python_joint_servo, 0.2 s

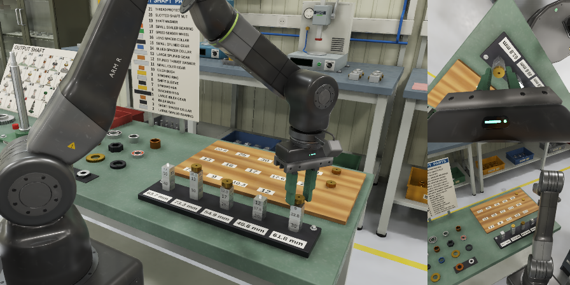R joints 36 38 88 0 54 92, 418 -340 84, 0 0 -100, -79 61 0, 32. Torso joints 381. Base. Camera -263 -513 468, 81 45 -37, 50 -87 2
arm.servo_j([0.628, 0.664, 1.529, 0.002, 0.951, 1.599])
arm.gripper.move(0.032)
torso.move(0.381)
base.move(0.000, 0.000, 0.000)

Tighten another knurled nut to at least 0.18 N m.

arm.servo_j([0.628, 0.664, 1.529, 0.000, 0.953, 1.094])
